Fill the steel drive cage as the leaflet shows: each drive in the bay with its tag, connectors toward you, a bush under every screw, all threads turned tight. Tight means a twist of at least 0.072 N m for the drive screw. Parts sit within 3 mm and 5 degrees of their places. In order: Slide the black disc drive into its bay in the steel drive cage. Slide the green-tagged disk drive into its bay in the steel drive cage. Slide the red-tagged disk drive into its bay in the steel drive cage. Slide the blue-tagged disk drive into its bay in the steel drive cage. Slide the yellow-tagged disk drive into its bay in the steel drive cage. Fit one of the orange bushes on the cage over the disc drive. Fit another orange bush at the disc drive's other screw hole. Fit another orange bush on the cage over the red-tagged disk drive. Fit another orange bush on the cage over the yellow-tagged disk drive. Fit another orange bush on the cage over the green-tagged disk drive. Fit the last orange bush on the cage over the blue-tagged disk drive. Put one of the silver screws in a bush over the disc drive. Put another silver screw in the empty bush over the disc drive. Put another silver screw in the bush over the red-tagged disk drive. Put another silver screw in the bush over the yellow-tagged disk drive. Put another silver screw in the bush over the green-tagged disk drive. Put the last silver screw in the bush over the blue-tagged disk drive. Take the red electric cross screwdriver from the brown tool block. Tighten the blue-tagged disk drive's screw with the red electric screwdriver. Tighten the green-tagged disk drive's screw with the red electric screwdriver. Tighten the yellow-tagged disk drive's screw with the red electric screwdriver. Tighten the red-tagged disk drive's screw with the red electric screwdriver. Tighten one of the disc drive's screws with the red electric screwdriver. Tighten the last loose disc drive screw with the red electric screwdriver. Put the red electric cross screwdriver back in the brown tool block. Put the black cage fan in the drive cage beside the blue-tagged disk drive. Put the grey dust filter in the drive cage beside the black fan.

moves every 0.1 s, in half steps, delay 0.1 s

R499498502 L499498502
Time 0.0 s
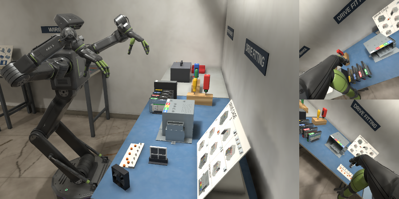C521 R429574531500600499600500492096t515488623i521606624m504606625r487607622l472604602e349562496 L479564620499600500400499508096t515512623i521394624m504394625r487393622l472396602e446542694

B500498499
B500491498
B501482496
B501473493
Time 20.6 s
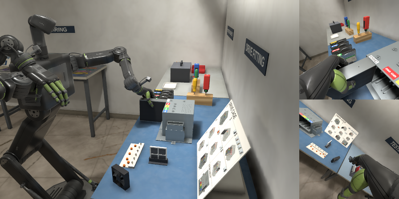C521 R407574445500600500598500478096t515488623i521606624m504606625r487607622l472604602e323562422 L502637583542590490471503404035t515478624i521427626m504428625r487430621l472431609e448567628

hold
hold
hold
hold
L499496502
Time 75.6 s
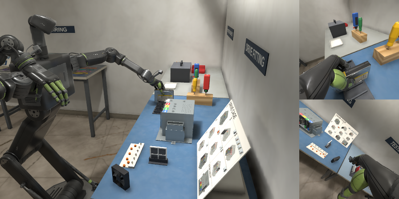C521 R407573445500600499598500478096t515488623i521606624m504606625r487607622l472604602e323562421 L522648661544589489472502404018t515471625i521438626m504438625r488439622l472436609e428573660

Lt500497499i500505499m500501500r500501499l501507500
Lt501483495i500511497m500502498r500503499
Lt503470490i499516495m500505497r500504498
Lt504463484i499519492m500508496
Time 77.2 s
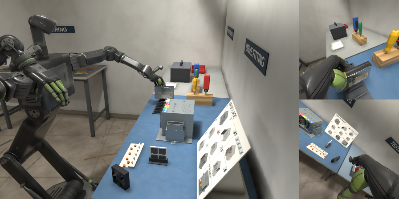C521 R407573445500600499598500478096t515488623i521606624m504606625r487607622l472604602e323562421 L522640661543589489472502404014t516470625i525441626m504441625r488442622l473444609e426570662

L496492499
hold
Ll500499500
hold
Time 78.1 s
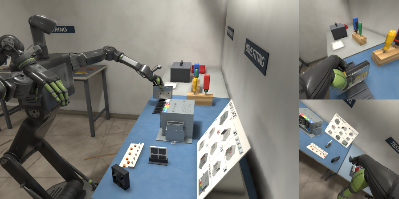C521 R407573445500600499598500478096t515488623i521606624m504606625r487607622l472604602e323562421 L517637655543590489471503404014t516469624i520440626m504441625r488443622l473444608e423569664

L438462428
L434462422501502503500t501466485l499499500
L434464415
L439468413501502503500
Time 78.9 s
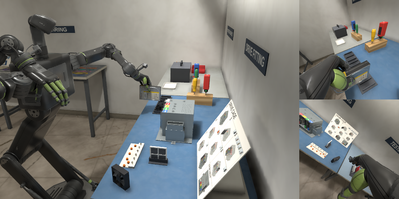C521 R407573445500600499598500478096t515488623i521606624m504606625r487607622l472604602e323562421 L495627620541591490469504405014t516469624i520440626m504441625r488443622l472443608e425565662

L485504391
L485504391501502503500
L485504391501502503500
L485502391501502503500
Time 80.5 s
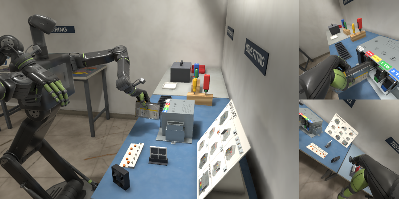C521 R407574445500600500598500478096t515488623i521606624m504606625r487607622l472604602e323562421 L492632561538592492466505406014t515469624i521440626m504441625r488442622l472443608e452562610

L499496504
L500498506
hold
Lm500506498
hold
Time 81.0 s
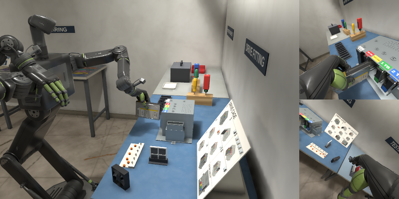C521 R407574445500600500597500478096t515488623i521606624m504606625r487607622l472604602e323562421 L492632562538592492466505406014t515469624i521440626m504441625r488442622l472443608e452563610

hold
L502498501501496498500
L509502499501492498500
L515504499499494497500
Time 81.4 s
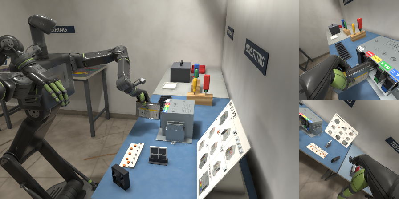C521 R407574445500600500598500478096t515488623i521606624m504606625r487607622l472604602e323562421 L493632562539592492467506406014t515469624i521440626m504440625r487442622l472443608e452563610

L515506499
L511508500499500497500
L506508500
L506504502
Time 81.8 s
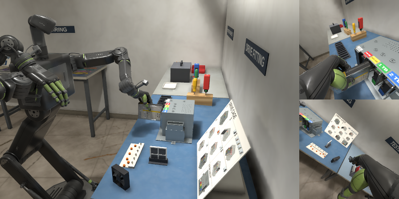C521 R407574445500600500597500478096t515488623i521606624m504606625r487607622l472604602e323562421 L497635561540591493470506405014t515469624i521440626m504440625r487442622l472443608e452565607

L508500501501500498500
L513498498
L518496498
L513496500
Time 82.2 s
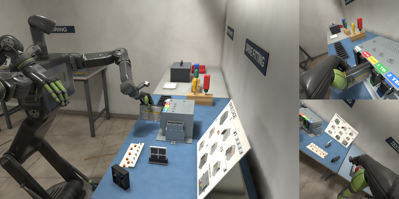C521 R407574445500600500598500478096t515488623i521606624m504606625r487607622l472604602e323562422 L499636560541591493470506405014t515469624i521440626m504440625r487442622l472443608e453566606

L504496501
hold
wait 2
Lt502467486i498524489m501507497
L502496501
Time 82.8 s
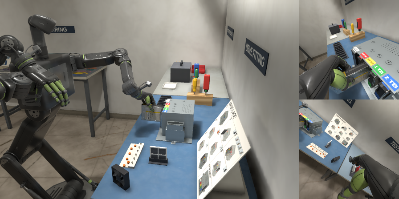C521 R407574445500600500598500478096t515488623i521606624m504606625r487607622l472604602e323562422 L501636560541591493470506405014t515469624i521440626m504440625r487442622l472443608e453566606

L509498499499500496500
L517498493500500494500
L524496492
L526494492i492524489m500506498
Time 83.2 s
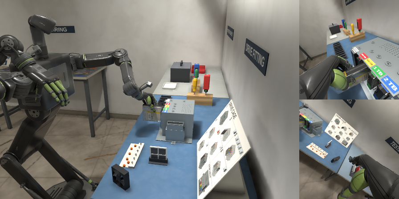C521 R407574445500600500598500478096t515488623i521606624m504606625r487607622l472604602e323562422 L504637560543590494471507404014t517470625i528441626m504441625r488443622l472443608e453567604

L524494493
L517494495
L506494500
L501494503499500497500
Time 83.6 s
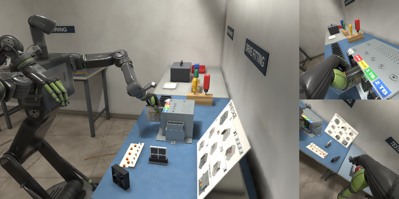C521 R407574445500600500597500478096t515488623i521606624m504606625r487607622l472604602e323562422 L508637558543590494471507405014t515469624i522440626m504441626r488443622l472443608e453568602

hold
L497496503
hold
L497498503t501482494i499513495m500503498r500502499
Lt499500500i500501500m500501500r500501500
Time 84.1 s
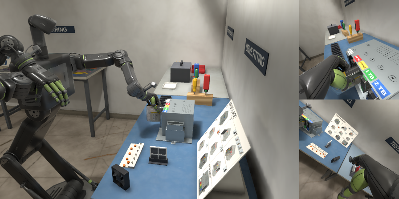C521 R407574445500600500598500478096t515488623i521606624m504606625r487607622l472604602e323562422 L508636558544590493471507405014t515469624i522440626m504441626r488443622l472443608e453568602

Lt500502500i500498500m500498500r500498500l500498500
Lt500504500i500496500m500496500r500496500l500495500
Lt500508499i500489499m500489499r500487500l499491501
L499498502i499490499r500489500l499490501
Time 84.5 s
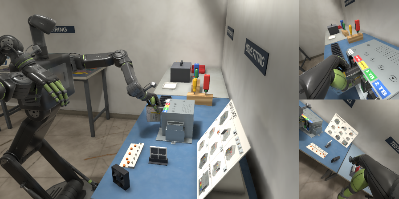C521 R407574445500600500597500478096t515488623i521606624m504606625r487607622l472604602e323562422 L508636558544589493471507405020t515473625i522437626m504439626r487441622l472441608e453568602

Lt500503500i499494499r500492500l500490500
Li499499500m500498500l501493500
L488500504i500501500
L471498509498498499500t500499500i500501500
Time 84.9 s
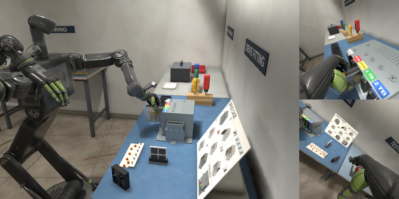C521 R407574445500600500597500478096t515488623i521606624m504606625r487607622l472604602e323562421 L508636558544589493471507405034t515478624i521428625m504429625r487429622l472429609e453568602

L453498513496496501500
L433498517495494502500
L421498519495492502500
L417496520494492500500
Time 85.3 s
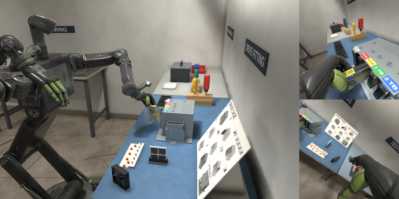C521 R407574445500600500598500478096t515488623i521606624m504606625r487607622l472604602e323562421 L499636560544590492474504404033t515477624i521429625m504429625r487429622l473427609e453567607

L429504509496494501500
L450518487497496501500e502506482
L480522474e503498461
L510514476e501492466
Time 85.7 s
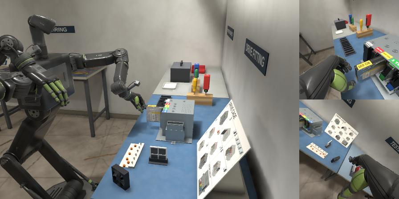C521 R406574445500600500598500478096t515488623i521606624m504606625r487607622l472604602e323562421 L484638561544589491478501402033t515477624i521429625m504429625r487429622l473427609e453567608

L536506483e500496475
L546502489
L554498491
L558498491
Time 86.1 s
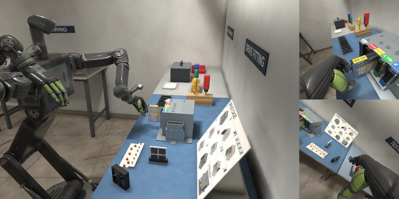C521 R406574445500600500597500478096t515488623i521606624m504606625r487607622l472604602e323562421 L491640556544590492478501402033t515477624i521429625m504429625r487429622l473427609e453567601

L559498489
L557498488e500518481
L548498491
L534498495
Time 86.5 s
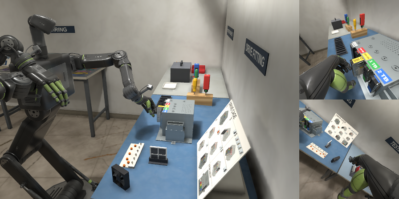C521 R407574445500600500598500478096t515488623i521606624m504606625r487607622l472604602e323562421 L503640554543590492479501402033t515477624i521430625m504429625r487429622l473427609e453569598

L525498496
L518498498i501500500
L511498500
hold
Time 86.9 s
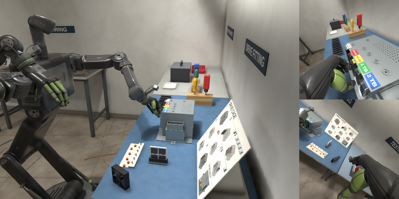C521 R407574445500600500598500478096t515488623i521606624m504606625r487607622l472604602e323562421 L509641552543590491478501402033t515477624i521430625m504429625r487429622l473427609e453571595

L502498501
hold
hold
L487494506
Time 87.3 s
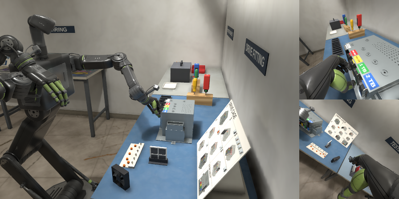C521 R406574445500600500598500478096t515488623i521606624m504606625r487607622l472604602e323562421 L509641552543590492479501402033t515477624i521430625m504429625r487429622l473427609e453571594

L473486512i501500501
L464472525
L467456539
L487442555i499500499
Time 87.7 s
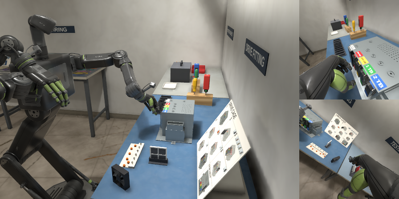C521 R407574445500600500598500478096t515488623i521606624m504606625r487607622l472604602e323562421 L504635557544589491478501402033t515477624i522430626m504429625r487429622l473427609e453566602

L505432565
L512436563
L512444555
L509458541
